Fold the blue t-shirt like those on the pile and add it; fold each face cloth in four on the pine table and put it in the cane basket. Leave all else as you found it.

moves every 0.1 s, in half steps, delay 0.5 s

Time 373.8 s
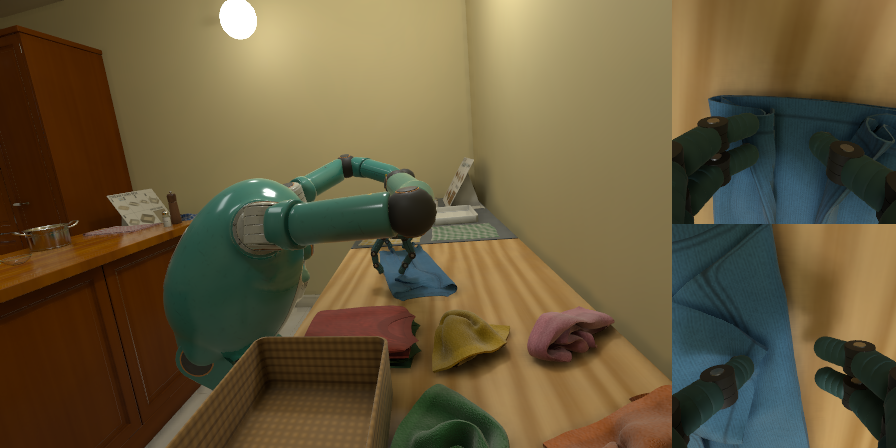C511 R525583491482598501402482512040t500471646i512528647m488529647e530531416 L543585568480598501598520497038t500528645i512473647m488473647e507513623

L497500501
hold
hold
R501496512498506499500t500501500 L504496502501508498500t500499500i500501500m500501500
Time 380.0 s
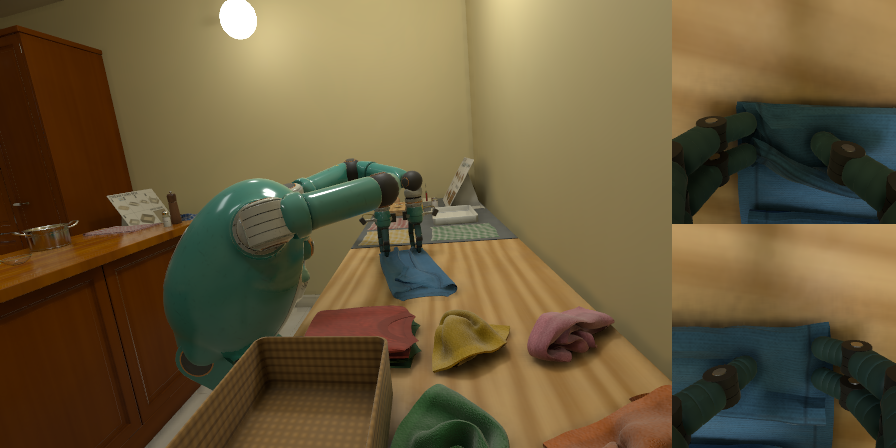C511 R533591564500600500503500600036t500473645i512526647m488526646e526527490 L562589564501600500496500400036t500527645i512474647m488474646e513518620

Ri500500501
Rm500501501
hold
hold
Rm500502500 Lt500501501m500499501
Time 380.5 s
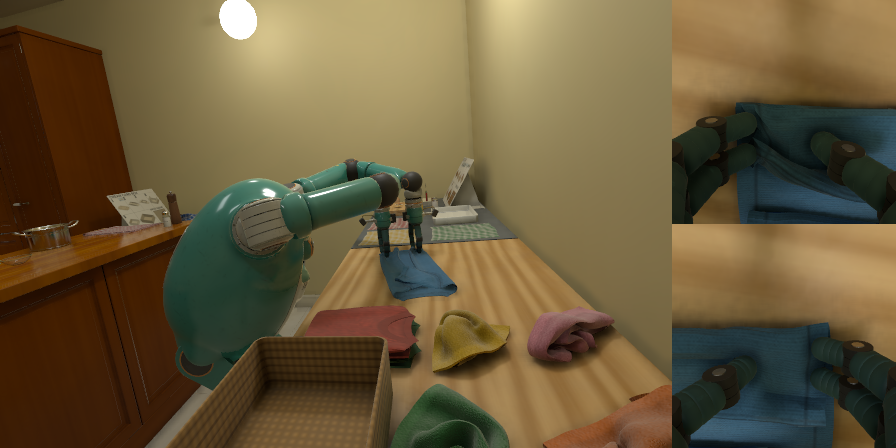C511 R533591564500600500503500600036t500473646i512526647m488526646e526528490 L562590564501600500496500400036t500527646i512474647m488474647e513518619

Li500500501
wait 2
L500508500
Rt500505499i500496500m500497500 Lt500495500i500505500m500504500
R499506497t500506499i500495500m500496500 L501506498t500494500m500505500
R500506496t500506500m500495500 L500506496t500494500i500505500
R501506494t500505500i500495500m500496500 L501506494t500494500i500505500m500505500
R501506492t500505500i500495500m500496500 L501506494t500494500i500505500m500505500
R501508494t500505500i500495500m500496500 L501506494t500494500i500505500
R501506494t500505500i500495500m500496500 L501506494t500494500i500505500m500504501
R501506494t500505500i500496500m500496500 L500506496t500494500i500505500m500504501
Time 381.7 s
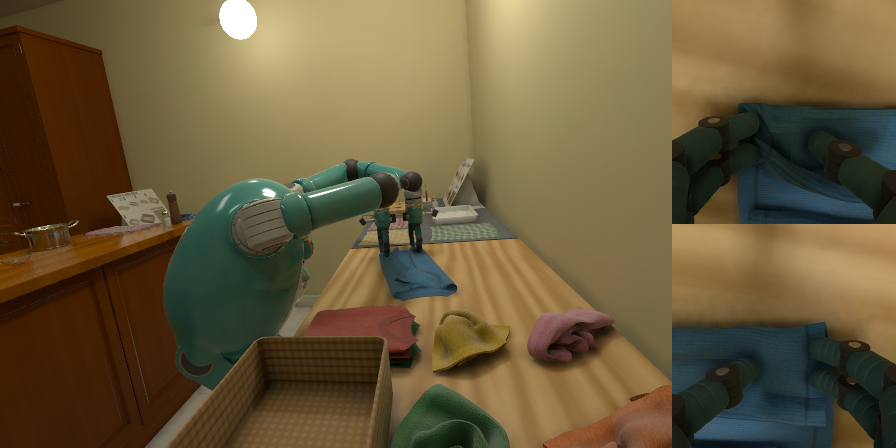C511 R532591564500600500503500600028t500477645i512523646m488523646e526528490 L562590564501600500496500400028t500523646i512478647m488477646e513518619

R501508494t500505500i500496500m500496500 L500506496t500494499i500505500m500504500
R501506494t500505500i500496500m500496500 L501506494t500493499i500506500m500505500
R501506494t500505500i500496500m500496500 L501506494t500493499i500506500m500505500
R501506494t500505500i500496500m500496500 L501506494i500506500m500505500
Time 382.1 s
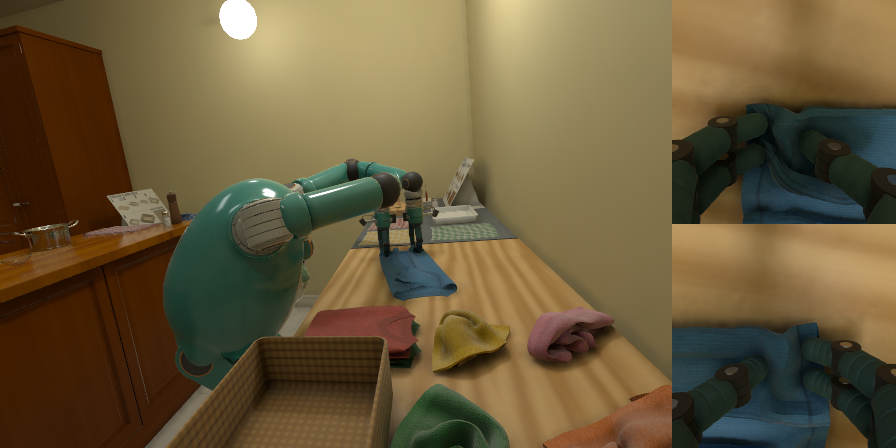C511 R532591562500600500503500600019t500482645i512518646m488519646e527528488 L562590563501600500496500400019t500517646i512482647m488481646e514518618

R499506493t500505500i500495500m500496500 L501506494t500494500i500506500m500505500
R499508493t500505500i500495500m500496500 L501506494t500494500i500507499m500501500
R501508494t500506500i500495500m500495500 L501508494t500499499i500508499
R501506494t500501500i500494500 L500508496t500496498i500504498m500502499
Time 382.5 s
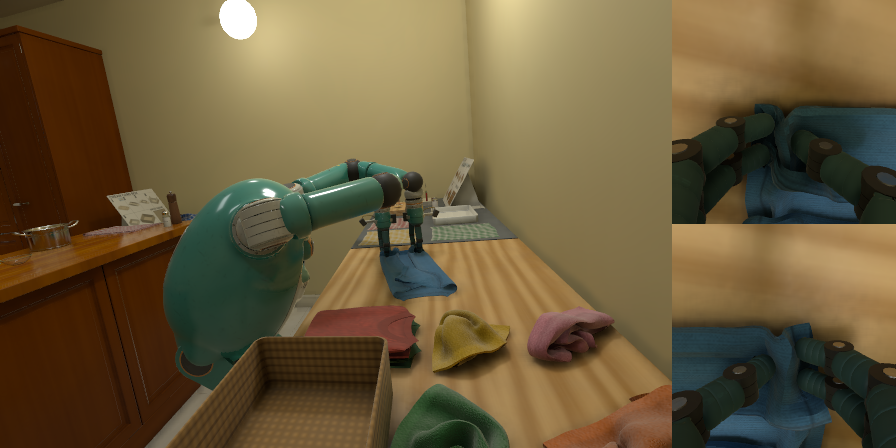C511 R532591561500600500503500600010t500487646i512514646m488515646e528528487 L562590561501600500496500400007t500511646i512487647m488485647e514518618

Ri500498499m500497499 L499506497t500485492i500513494m500512496
Rt500514493i500488495m500489495 Lt500473485i500521489m500521491
Rt500526486i500480490m500480491 L500506500t500467478i500527485m500527487
R501506498t500533478i500474486m500474487 Lm500525488
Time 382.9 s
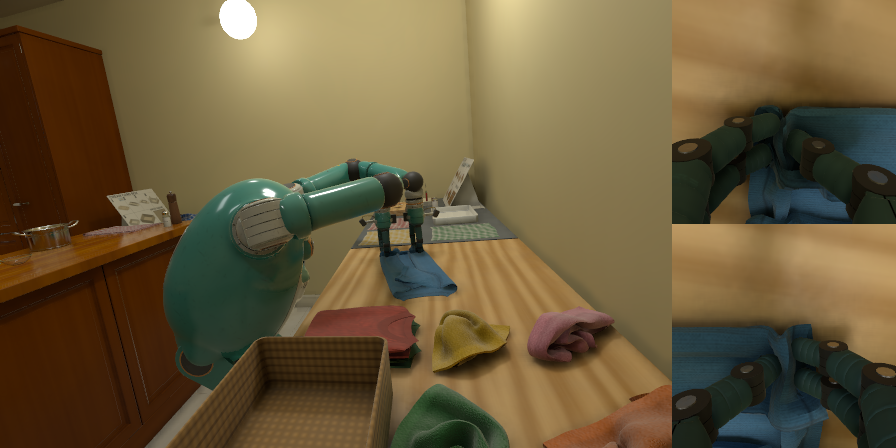C511 R532591560500600500503500600005t500491646i512512647m488514647e528527486 L562589560501600500496500400004t500508647i512490648m488485647e515518617

hold
hold
hold
Rt500531479
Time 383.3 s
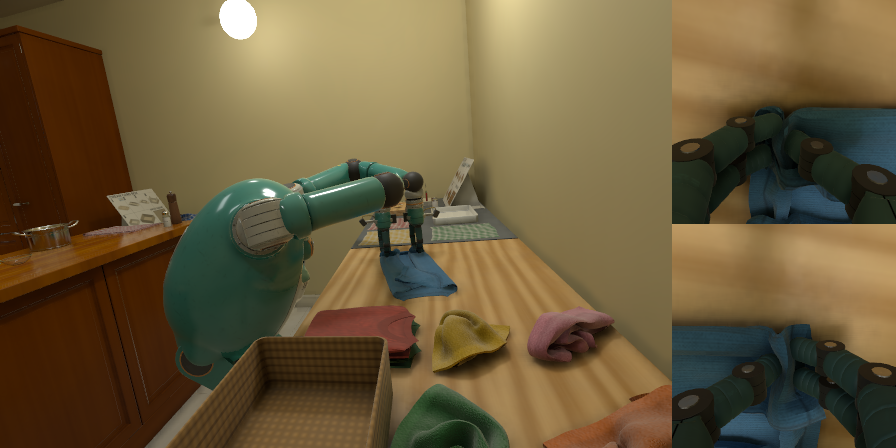C511 R532591560500600500503500600002t500492646i512511647m488512647e528527485 L562590560501600500496500400001t500507646i512491647m488487646e515518617

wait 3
R500490496500500500500 L501490498502498501500
R499472493503500499500 L501472494504498502500
R499460488 L500462489504500502500
R498458486503500499500 L499460487504500500500
R498458486504500500500 L500458485504500500500
R499458482504500502500 L502458481504500500500
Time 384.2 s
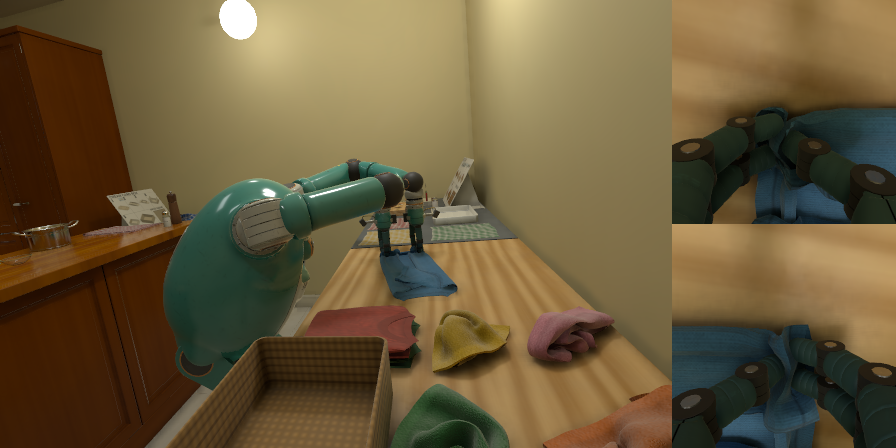C511 R532591560500600500503500600001t500493645i512510647m488511646e529527485 L562589560501600500496500400000t500506645i512491647m488489646e515518617

R500456476504500502500 L502456477504500500500
R497456472506500501500 L499458473506500501500
R496456465507500499500e510474454 L499458464506500501500
R497456457506500501500e509470447 L500456456506500501500
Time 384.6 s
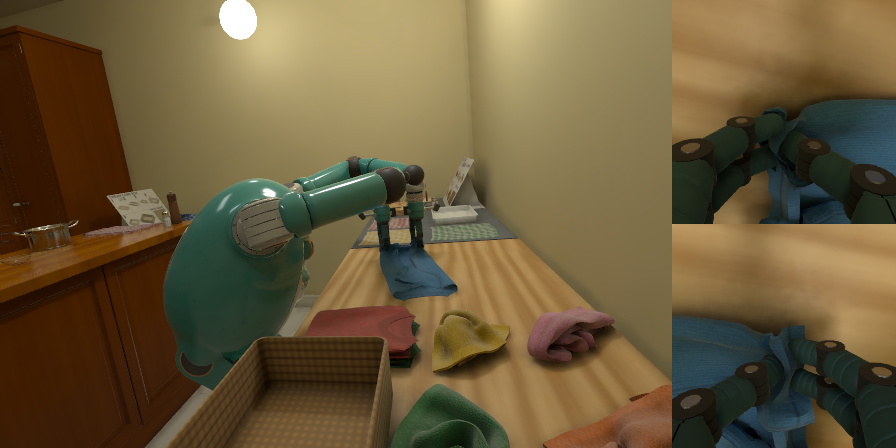C511 R532581557501600503503497600000t500493645i512510647m488510646e530522480 L562580557500600504497504400000t500505645i512492647m488489646e516515614

R500458452506500501500e509480441 L500458452509500500500
R500464447508500501500e510488434 L500464447509500500500e518472445
R497472444508500501500 L497472444506500501500
R498476442506500501500 L498478442507500499500
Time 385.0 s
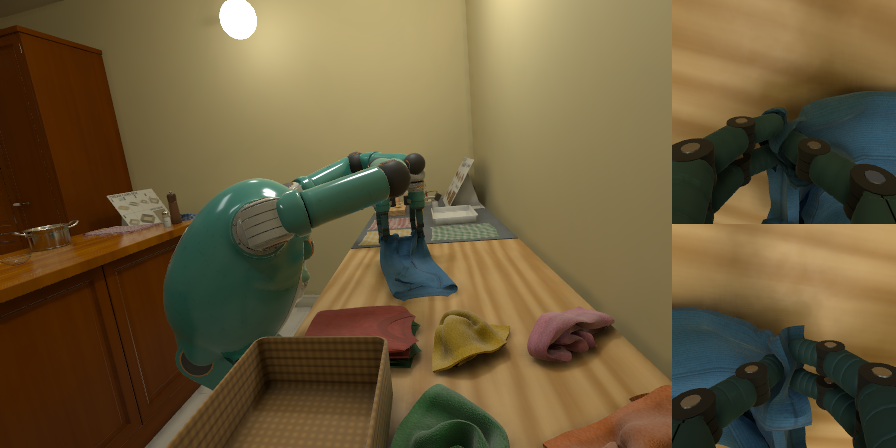C511 R532573552500600507503493600000t500493645i512510647m488510646e532518472 L562572552500600507497507400000t500505645i512492647m488489646e519510608

R497482437506500501500 L499482438509500500500
R499484434507500499500 L499484434507500499500
R498488431507500499500 L498488431507500499500
R497492433508500501500 L497492433507500499500
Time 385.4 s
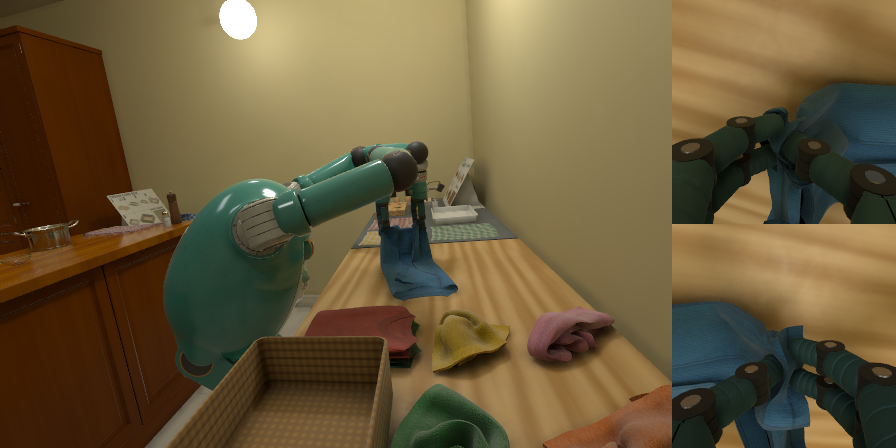C511 R532564541500599513503487599000t500493645i512510647m488510646e534514457 L561563541500599513497513401000t500505645i512492647m488489646e523505596

R496498435508500501500e487508422 L496498435508500501500
R498504436506500501500e482504424 L498506436508500501500
R497512437506500501500 L498514436507500499500
R499520438506500501500 L498520440507502499500
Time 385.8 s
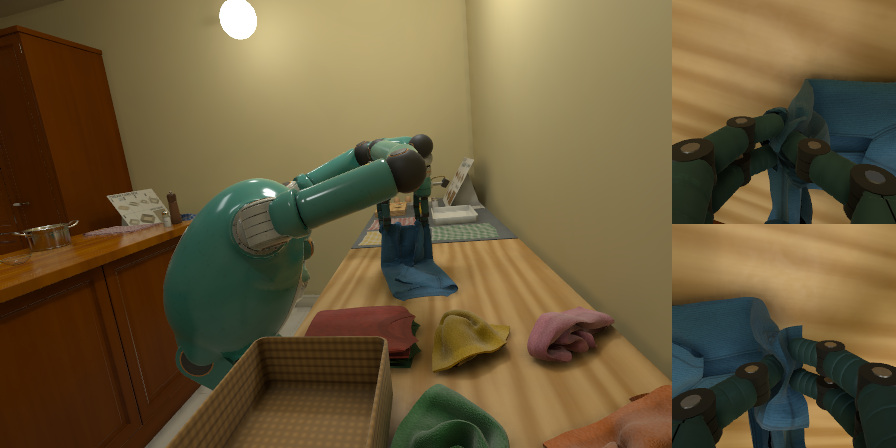C511 R531560527501598518503482598000t500493645i512510647m488510646e534515440 L561559527500598519497519402000t500505645i512491647m488489646e527503581

R499524443506500501500 L498524442507502499500
R499528445506500501500 L499528445507500499500
R499528449506500501500 L498528451
R499528453504500500500 L498528455504500500500
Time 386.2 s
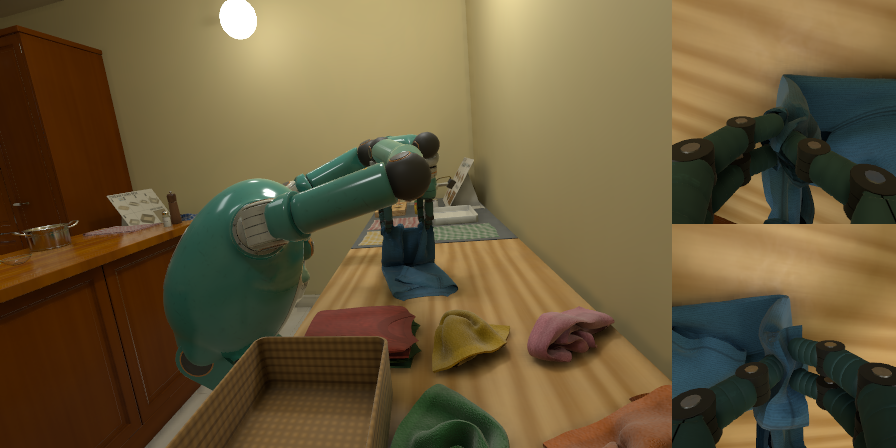C511 R531560512501597524503476597000t500493645i512510647m488510646e530517423 L560559513500597525497525403000t500505645i512491647m488489646e529504564

R499528458504500500500 L499530458504500500500
R499530462504500500500 L498532462504500500500
R500532467504500500500 L498532466504500500500
R499532469504500500500 L499532469503500499500
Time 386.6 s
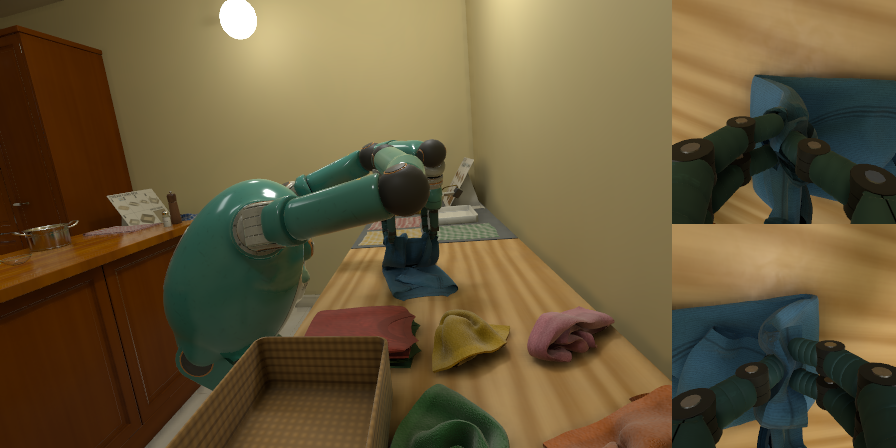C511 R530566500501596529503471596000t500493645i512510647m488510646e524522408 L560564500500595530497530405000t500505645i512491647m488489646e529508549

R500530471503500499500 L500530471503500499500
R500526476503500499500 L500528476503500499500
R499516487 L499518487
R500506496
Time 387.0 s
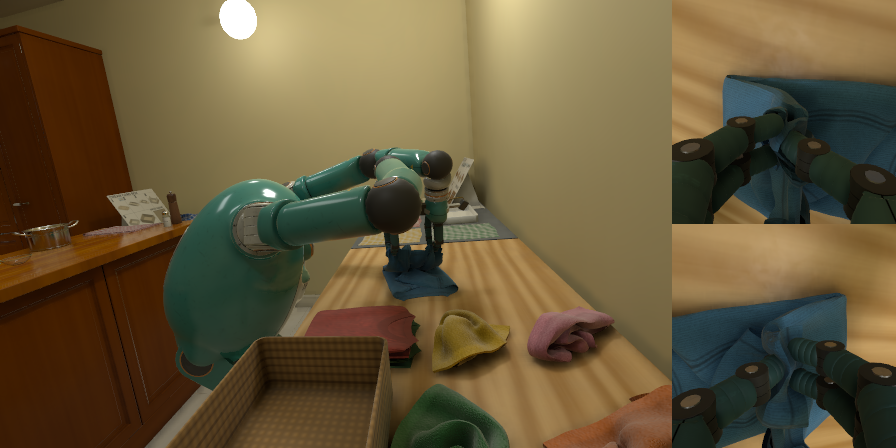C511 R530573490501594533503467594000t500493645i512510647m488510646e518526397 L560572490500594534497534406000t500505645i512491647m488489646e527514538

hold
hold
hold
R501506494502502501500 L499506493503500499500
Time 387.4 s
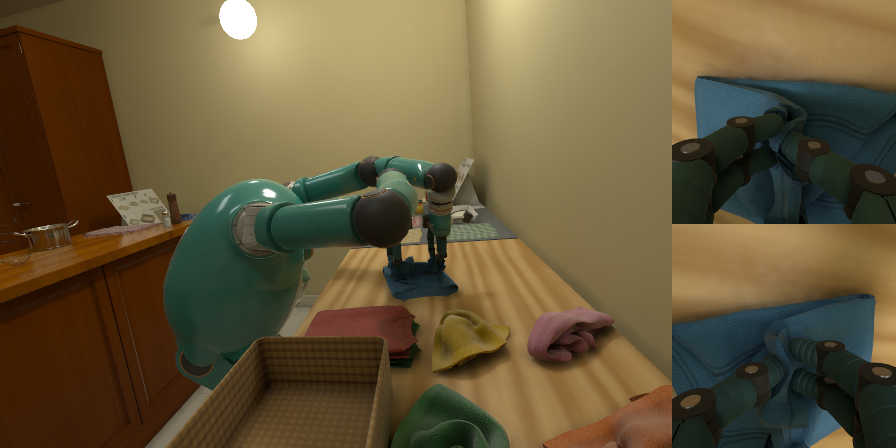C511 R530578485501594535503465594000t500493645i512510647m488510646e513529392 L560577485501593535497535407000t500505645i512491647m488489646e525518531

R499514487504502500500e480496482 L499512487504502500500
R499520482506500501500 L498518479506502501500
R500522480506500501500 L499520478507500499500
R500522480504500500500 L500524480505500498500
